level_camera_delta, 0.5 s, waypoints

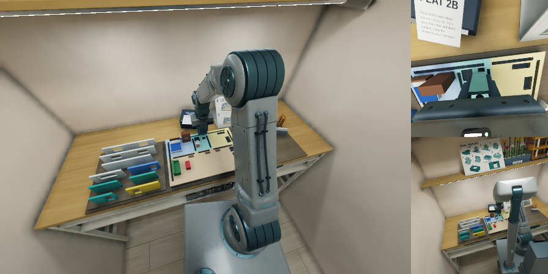R -17 567 521, 0 100 1, 97 0 23, 30. Base. Camera 645, 0 76 65, 100 0 0

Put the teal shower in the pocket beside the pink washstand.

R467515492500496500492
